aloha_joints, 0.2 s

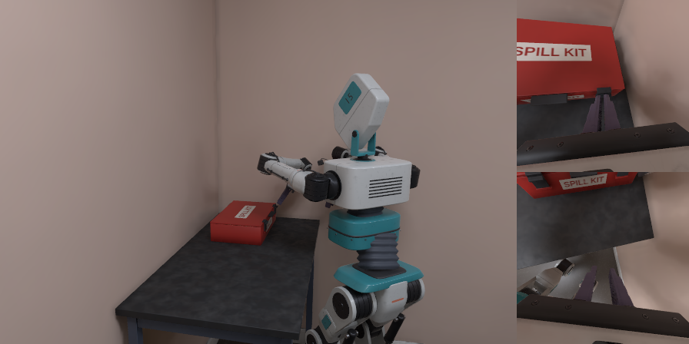R joints 97 22 -79 127 -88 98 75, 328 -40 172, 20 3 -98, 50 -86 8, 29. L joints 99 12 -102 84 -113 86 129, 602 82 131, 49 26 -83, 75 -61 26, 7. Torso joints 319. Base. Camera -1100 1051 669, 88 -43 -19, -44 -90 0
[1.735, 0.213, -1.786, 1.464, -1.976, 1.508, 2.252, 0.05, 1.700, 0.378, -1.380, 2.218, -1.538, 1.717, 1.307, 0.23, 0.319, 0.000, 0.000, 0.000]

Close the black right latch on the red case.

[1.805, 0.290, -1.708, 1.503, -1.838, 1.586, 2.151, 0.37, 1.700, 0.377, -1.380, 2.217, -1.538, 1.717, 1.308, 0.23, 0.319, 0.000, 0.000, 0.000]
